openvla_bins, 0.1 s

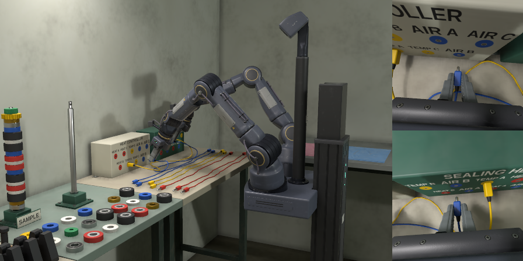R -116 46 2362, -45 82 36, 45 -15 88, 13. L -203 131 2200, -45 82 36, 46 -14 88, 13. Base. Camera 526, 0 -99 -16

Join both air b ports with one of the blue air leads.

124 128 130 128 128 128 0 124 128 130 128 128 128 0 128 128 128
